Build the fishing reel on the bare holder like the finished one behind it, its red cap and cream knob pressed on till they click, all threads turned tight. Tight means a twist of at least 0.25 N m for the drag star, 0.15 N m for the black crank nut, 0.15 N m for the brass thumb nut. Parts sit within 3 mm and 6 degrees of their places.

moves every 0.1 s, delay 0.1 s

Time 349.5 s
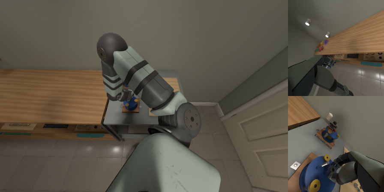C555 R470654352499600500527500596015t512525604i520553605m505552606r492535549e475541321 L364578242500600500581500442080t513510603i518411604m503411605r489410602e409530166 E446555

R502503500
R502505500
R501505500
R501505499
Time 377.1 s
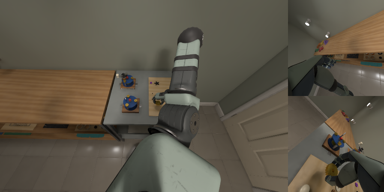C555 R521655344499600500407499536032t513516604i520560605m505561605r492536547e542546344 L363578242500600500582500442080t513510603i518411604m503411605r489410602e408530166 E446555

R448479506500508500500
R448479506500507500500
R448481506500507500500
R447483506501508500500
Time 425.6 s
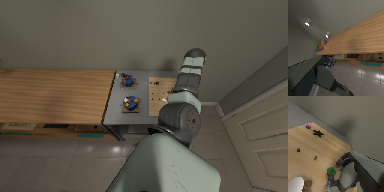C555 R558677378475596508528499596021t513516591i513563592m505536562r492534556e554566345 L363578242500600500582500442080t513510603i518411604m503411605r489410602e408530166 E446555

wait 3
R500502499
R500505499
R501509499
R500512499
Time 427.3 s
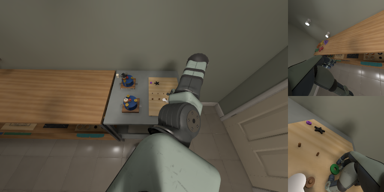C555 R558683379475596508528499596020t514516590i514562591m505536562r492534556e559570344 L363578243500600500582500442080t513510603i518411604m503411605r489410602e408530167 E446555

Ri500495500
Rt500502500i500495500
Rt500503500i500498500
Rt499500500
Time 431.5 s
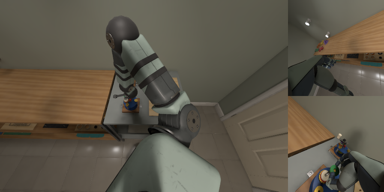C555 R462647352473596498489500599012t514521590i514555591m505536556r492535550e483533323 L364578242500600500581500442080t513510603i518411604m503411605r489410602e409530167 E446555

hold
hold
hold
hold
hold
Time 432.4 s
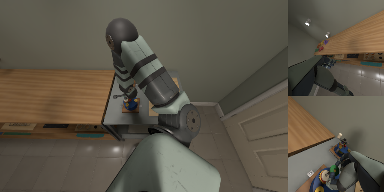C555 R462648352473596498489500599012t514521590i514555591m505536556r492535550e483534323 L364578242500600500581500442080t513510603i518411604m503411605r489410602e409530166 E446555

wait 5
R500502500498499500500
R498504501497499500500
R498505501
R500504500
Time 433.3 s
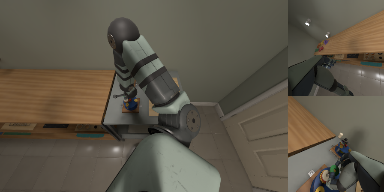C555 R462649353473596495488502599012t514521590i514555591m505536556r492535550e484534325 L364578242500600500581500442080t513510603i518411604m503411605r489410602e409530166 E446555

hold
hold
hold
hold
hold
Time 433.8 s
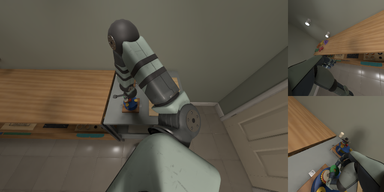C555 R461650353473596495488502599012t514521590i514555591m505536556r492535550e484535325 L364578242500600500581500442080t513510603i518411604m503411605r489410602e409530166 E446555

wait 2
R501500500499500500500
hold
R502501500499500500500
R501502500
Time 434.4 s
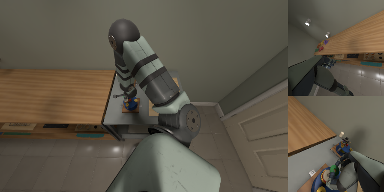C555 R461650353474596494488503599012t514521590i514555591m505536556r492535550e484535325 L364578242500600500581500442080t513510603i518411604m503411605r489410602e409530166 E446555

R501503500
R501504500
R501504500
R501504500
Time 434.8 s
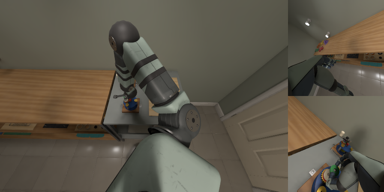C555 R461652353474596493488504599012t514521590i514555591m505536556r492535550e484536326 L364578242500600500581500442080t513510603i518411604m503411605r489410602e409530166 E446555

hold
hold
hold
R501503500
R501507500
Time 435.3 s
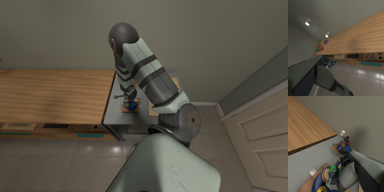C555 R461652353474596493488504599012t515521590i514555591m505536556r492535550e483537327 L364578242500600500581500442080t513510603i518411604m503411605r489410602e409530166 E446555

R501512500
R501516500
R501515500
R501512500
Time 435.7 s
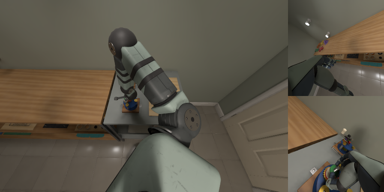C555 R461657353474596493488504599012t515521590i514555591m505536556r492535550e481542328 L364578242500600500581500442080t513510603i518411604m503411605r489410602e409530166 E446555

hold
hold
R502500500
hold
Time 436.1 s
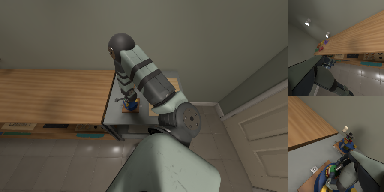C555 R461660353474596493488503599012t515521590i514555591m505536556r492535550e480545329 L364578242500600500581500442080t513510603i518411604m503411605r489410602e409530167 E446555

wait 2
Rt500501500i500498499m500500501
Ri500499500
Rt500499500i500501500m500500499
Rm500500499
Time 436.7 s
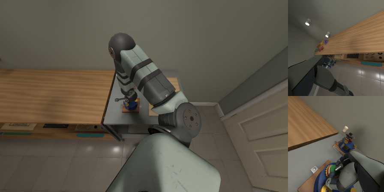C555 R461660353474596493488504599012t515521590i514556591m505536557r492535550e480545329 L364578242500600500581500442080t513510603i518411604m503411605r489410602e409530167 E446555

Ri500501500
Rt500498500i500501500
Rt499497500i499502500
Rt499497500i500502500
Rt499499500i499503500m500500502r500499502
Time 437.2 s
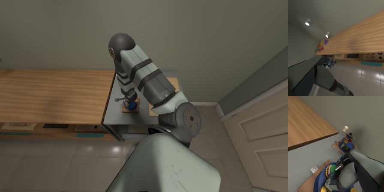C555 R462660353474596493488504599016t515518590i514557591m505536556r492535550e480545329 L364578242500600500581500442080t513510603i518411604m503411605r489410602e409530166 E446555

Rm500500504r500499503
Rt500501500i500502500m500500505r500499504
hold
Rm500500502r500500502
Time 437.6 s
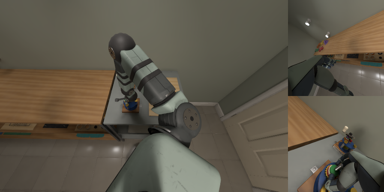C555 R462660353474596493488504599018t514517590i514560592m505536560r492534553e480545329 L364578242500600500581500442080t513510603i518411604m503411605r489410602e409530166 E446555

Rm500500501
R501496499m500500501r500500501
R501491499
R502481501
R503471503
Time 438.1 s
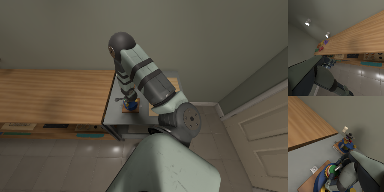C555 R462659353474596493488504599018t514518590i514561592m505536562r492534555e481543328 L364578242500600500581500442080t513510603i518411604m503411605r489410602e409530166 E446555

R511470512
R521478523
R529490533500500500500
R534500540501500500500
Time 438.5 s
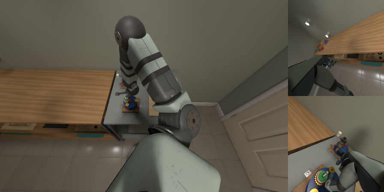C555 R466648358474596494488503599018t514518590i514561592m505536562r492534555e491533329 L364578242500600500581500442080t513510603i518411604m503411605r489410602e409530167 E446555

R536508543
R537512543
R536515541501500500500
R535517539
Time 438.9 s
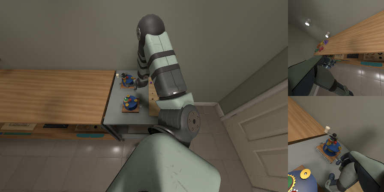C555 R480650375474596494488503599018t514518590i514561592m505536562r492534555e505536338 L364578242500600500581500442080t513510603i518411604m503411605r489410602e408530166 E446555

R534519539
R534520539501500500500
R534521540
R534521540502501501500
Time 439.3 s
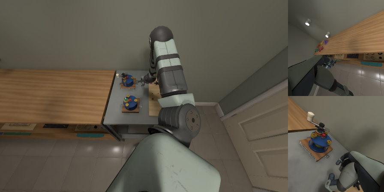C555 R494658392474596495488502599018t514518590i514561592m505536562r492534555e515547346 L364578242500600500581500442080t513510603i518411604m503411605r489410602e408530166 E446555

R534520539
R533520538
R530520534501500500500
R525521528
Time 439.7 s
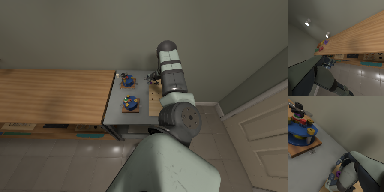C555 R508668408473596496488501599018t514518590i514561592m505536562r492534555e524562350 L364578242500600500581500442080t513510603i518411604m503411605r489410602e408530166 E446555

R516518519
R508513509
R502507502
R500502499501500500500
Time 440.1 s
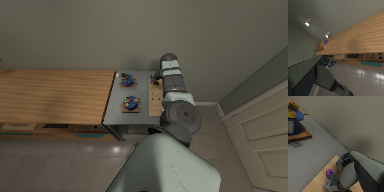C555 R515676417473596497488500599018t514518590i514561592m505536562r492534555e528576351 L363578242500600500581500442080t513510603i518411604m503411605r489410602e408530166 E446555

hold
hold
hold
hold
hold
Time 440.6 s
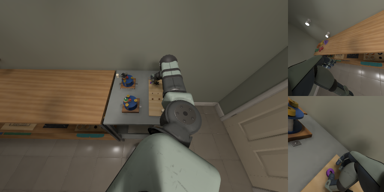C555 R515677417473596497488500599018t514518590i514561592m505536562r492534555e528577351 L363578242500600500581500442080t513510603i518411604m503411605r489410602e408530166 E446555

R499498497
hold
hold
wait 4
R500501499
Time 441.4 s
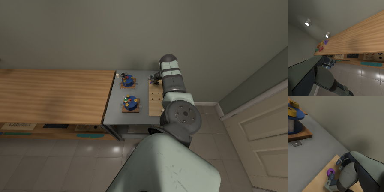C555 R515676417473596497488500599018t514518590i514561592m505536562r492534555e528577351 L363578242500600500581500442080t513510603i518411604m503411605r489410602e408530166 E446555

R500504499
R500509498
R500512498
R500511498
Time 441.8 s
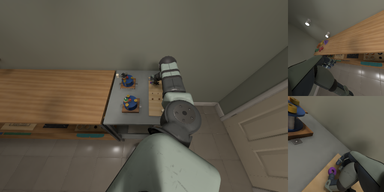C555 R514679417473596497488500599018t514518590i514561592m505536562r492534555e528579351 L363578242500600500581500442080t513510603i518411604m503411605r489410602e408530166 E446555

R500508498
hold
hold
hold
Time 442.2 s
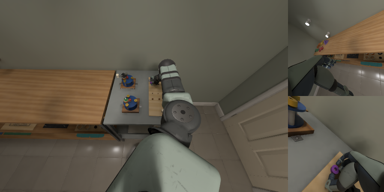C555 R514682417473596497488499599018t514518590i514561591m505536562r492534555e528583351 L363578242500600500581500442080t513510603i518411604m503411605r489410602e408530166 E446555

Rt499500500
Rt500501500i500499500
Rt500505500i500496500
hold
R501500499i500496501
Ri501496501
Ri501496500
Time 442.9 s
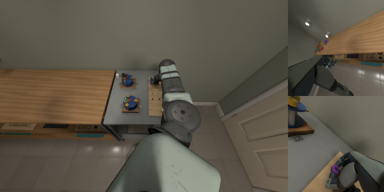C555 R514682417473596497488500599012t515522590i514557591m505536562r492534555e528583351 L363578242500600500581500442080t513510603i518411604m503411605r489410602e408530166 E446555

Rt500502500i501495500
Rt500499500i500499500
Rt500502499i500498499m500500498r500500498
Rm500500497
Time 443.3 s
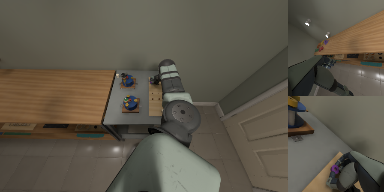C555 R514682417473596497488499599010t515522590i515554591m505536562r492534555e528583351 L363578242500600500581500442080t513510603i518411604m503411605r489410602e408530166 E446555

Rt500504499i500496499r500500497
Rm500500497
Rr500500498
Rm500500497r500500498
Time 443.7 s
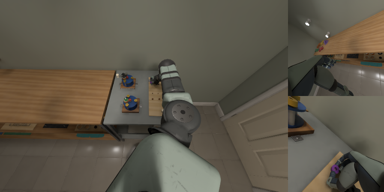C555 R514682417473596497488499599009t515524590i515554591m505536558r492534552e528583351 L363578242500600500581500442080t513510603i518411604m503411605r489410602e408530166 E446555

hold
Rm500500498r500500498
R501498499
R501496499m500501499r500501499
R501493499t500501500i501497499
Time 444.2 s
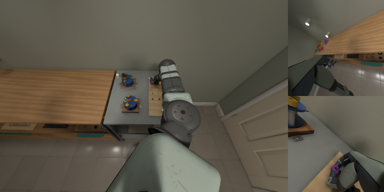C555 R515682417473596497488500599009t515524590i515554592m505536555r492534550e528583351 L363578242500600500581500442080t513510603i518411604m503411605r489410602e408530166 E446555

R500489499m500500501
R500488498r500500501
R499487498i500497499
R498484496m500500501
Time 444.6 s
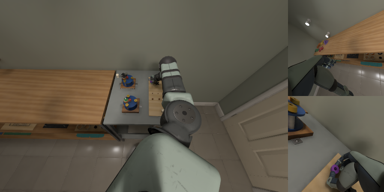C555 R515678417473596497488500599009t515524591i515554592m505537556r492535550e528579351 L364578242500600500581500442080t513510603i518411604m503411605r489410602e408530166 E446555

R494481491
R485478482
R477476472
R472474465
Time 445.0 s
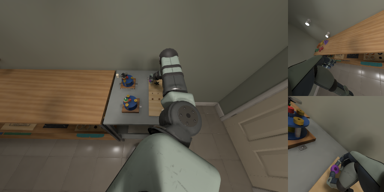C555 R510671412473596498488499599009t515523591i515554592m505537557r492535550e527569351 L363578242500600500582500442080t513510603i518411604m503411605r489410602e408530166 E446555

R470475461
R469475460
R469476460
R469476460
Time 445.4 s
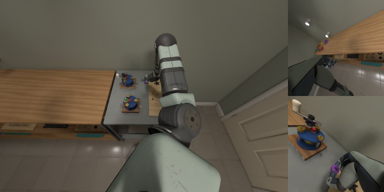C555 R498660397473596498489499599009t515523591i515554592m505537557r492535550e520553348 L364578242500600500582500442080t513510603i518411604m503411605r489410602e408530166 E446555

R468477460
R468477460
R468478460
R468480459
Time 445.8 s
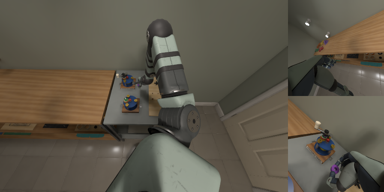C555 R485651380473596498489499599009t515523591i515554592m505537557r492535550e512540342 L364578242500600500582500442080t513510603i518411604m503411605r489410602e408530166 E446555

R467483458
R467488458
R467493459
R470499463
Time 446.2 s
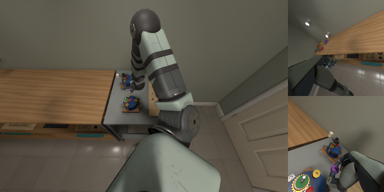C555 R471645363473596498489499599009t515523591i515554592m505537557r492535550e499531333 L364578242500600500582500442080t513510603i518411604m503411605r489410602e408530166 E446555

R476504469
R485507480
R494508490
R499506498
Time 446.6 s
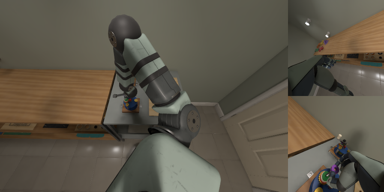C555 R462647353473596498489499599009t515523591i515554592m505537557r492535550e485532324 L364578242500600500582500442080t513510603i518411604m503411605r489410602e409530167 E446555

hold
hold
hold
hold
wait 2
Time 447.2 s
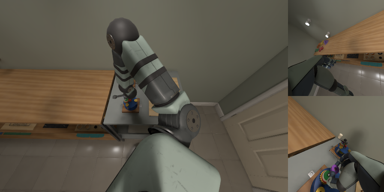C555 R461648352473596497489499599009t515523591i515554592m505537557r492535550e483534324 L364578242500600500581500442080t513510603i518411604m503411605r489410602e409530166 E446555

R502500501
hold
hold
hold
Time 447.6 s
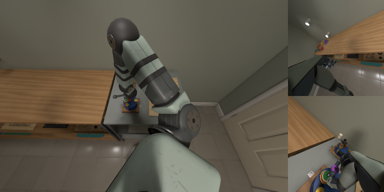C555 R462648352473596497489499599009t515523591i515554592m505537557r492535550e484534324 L364578242500600500581500442080t513510603i518411604m503411605r489410602e409530166 E446555

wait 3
R501502500
R501504499501500501500
R501505499
R501505499
R501505500
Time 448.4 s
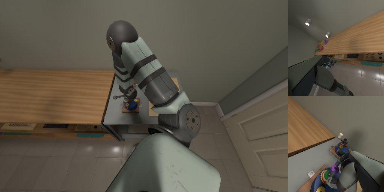C555 R462650352473596498489499599009t515523591i515554592m505537557r492535550e483536325 L364578242500600500581500442080t513510603i518411604m503411605r489410602e409530166 E446555

R502505500
R502504500
R501503500
hold
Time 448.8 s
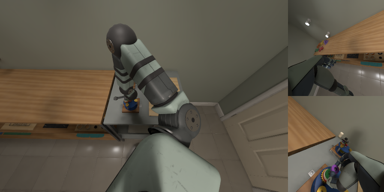C555 R462652352473596498489499599009t515523591i515554592m505537557r492535550e482538325 L364578242500600500581500442080t513510603i518411604m503411605r489410602e409530166 E446555

hold
hold
R501503500
R501506500
R501511500
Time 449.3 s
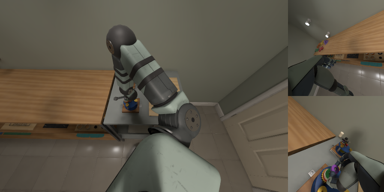C555 R462653352472596498489499599009t515523591i515554592m505537557r492535550e481539326 L364578242500600500581500442080t513510603i518411604m503411605r489410602e409530166 E446555

R501514500
R502514499
R501510500
R501505500
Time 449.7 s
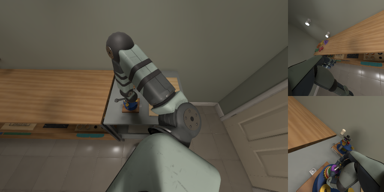C555 R462658352473596498489499599009t515523591i515554592m505537557r492535550e479544327 L364578242500600500581500442080t513510603i518411604m503411605r489410602e409530166 E446555

hold
hold
hold
hold
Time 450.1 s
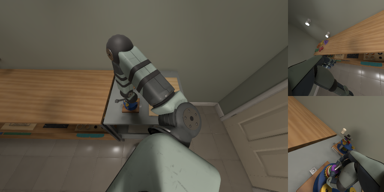C555 R462659353472596498489498599009t515524590i515554592m505537557r492535550e479545328 L364578242500600500581500442080t513510603i518411604m503411605r489410602e409530166 E446555

Ri500498499
Rt499500500i500499500
Rt500499500i500501500
hold
Rt500498500i500501500
Ri500502500
Rt499497500i499503500
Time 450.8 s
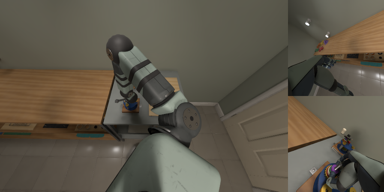C555 R462659353472596498489499599011t515522590i515555591m505537557r492535550e479545328 L364578242500600500581500442080t513510603i518411604m503411605r489410602e409530166 E446555

Rt499497500i499504500
hold
Rt500501500m500500501r500500501
Rm500500503r500499503
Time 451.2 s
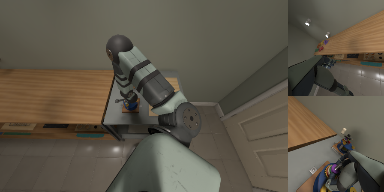C555 R462659352473596498489499599016t514519590i514559591m505537557r492535550e479545328 L364578242500600500581500442080t513510603i518411604m503411605r489410602e409530166 E446555

Rm500500504r500499504
Ri500499500m500500504
R501497499t500496500i500503500r500500502
R501494499t499493500i499506500
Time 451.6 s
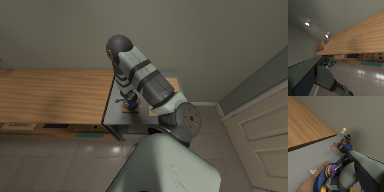C555 R462659352472596498489499599014t514521590i514559591m505537561r492534554e479545328 L364578242500600500581500442080t513510603i518411604m503411605r489410602e409530166 E446555

R502487500r500500501
R504477502
R509472508500501500500
R520477517500502500500
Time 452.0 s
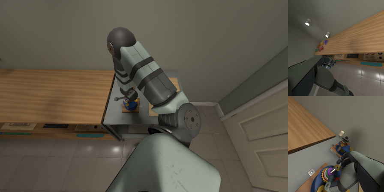C555 R463652353472596498489498599024t513514590i513565591m505537562r492534555e481540326 L364578242500600500581500442080t513510603i518411604m503411605r489410602e409530166 E446555

R531487526500503500500
R538497533499503500500
R540504536499503500500
R541509536500503500500
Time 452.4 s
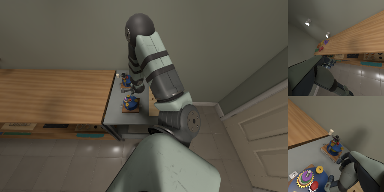C555 R475648365473596499493499600024t513514590i513565591m505537562r492534555e495534332 L364578242500600500581500442080t513510603i518411604m503411605r489410602e409530166 E446555

R541512535500503500500
R540514535500503500500
R539515534500504500500
R539516534501504500500
